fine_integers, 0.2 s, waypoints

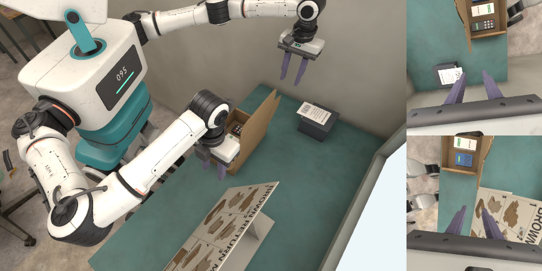R 472 -133 227, 0 0 -100, 95 -32 0, 44. L 620 309 228, 0 0 -100, -95 33 0, 44. Base. Camera 590 -420 826, -25 53 -81, 94 34 -7
47198,-13273,22674,-25486,-18344,-60,4428,61957,30876,22778,-18245,25570,47,4405,0,0,0

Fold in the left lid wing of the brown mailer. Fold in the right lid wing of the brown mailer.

48112,-11066,21874,-25415,-18292,75,4428,61264,28565,22078,-18407,25561,49,4406,0,0,0
